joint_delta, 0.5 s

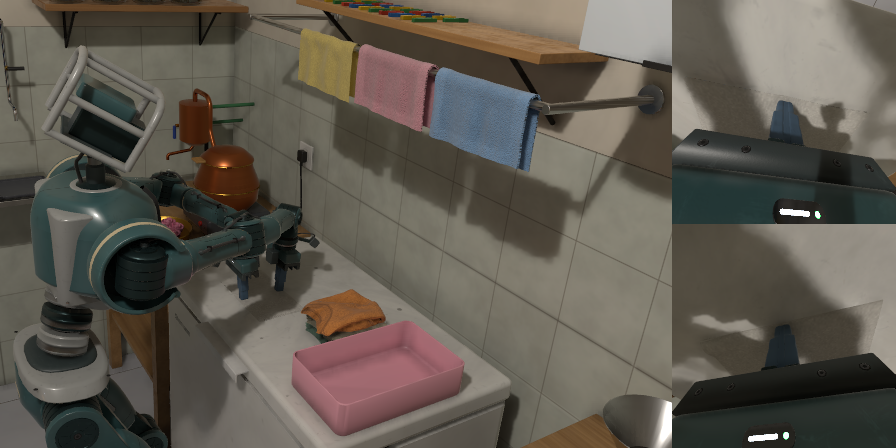R joints 84 -23 -108 24 -75 82 45, 525 108 14, -8 0 -100, 2 -100 0, 0. L joints 71 35 -85 110 69 -88 75, 416 104 15, 8 0 -100, 0 100 0, 0. Torso joints 390. Base. Camera -287 -1385 927, 51 77 -39, 85 -52 8

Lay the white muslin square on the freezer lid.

R503493505481505516483512 L504499501506503490506512
